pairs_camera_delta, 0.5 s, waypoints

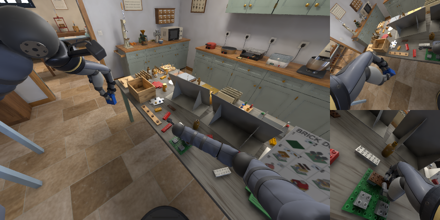R 145 198 778, 0 73 68, 79 -41 45, 1, tips 17 33 107, 19 55 107, 6 44 74, -10 40 66, -21 39 60. L -203 -58 397, 0 73 69, -14 68 -72, 10, tips 15 -33 124, 24 -58 126, 6 -59 125, -10 -43 56, -22 -42 51. Base. Head 0 43. Camera 710, 0 -73 -68

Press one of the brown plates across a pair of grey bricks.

R: position x=+0 y=+16 z=+12 rotation rx=-0.3 ry=-0.1 rz=+0.0 grip=-1 thumb thumb_x=+0 thumb_y=+7 thumb_z=-1 index index_x=+0 index_y=-3 index_z=+1 middle middle_x=+0 middle_y=+0 middle_z=+0 ring ring_x=+0 ring_y=+0 ring_z=+0 little little_x=+0 little_y=+0 little_z=+1 | L: position x=+0 y=+0 z=+1 rotation rx=-0.3 ry=-0.3 rz=-0.2 grip=-10 thumb thumb_x=+3 thumb_y=-20 thumb_z=-7 index index_x=-3 index_y=+13 index_z=-5 middle middle_x=+0 middle_y=+8 middle_z=-4 ring ring_x=+0 ring_y=+0 ring_z=+0 little little_x=+0 little_y=+0 little_z=+0 | base forward=+0 left=+0 turn_left=+0.0 | head pan=+0.1 tilt=+0.0
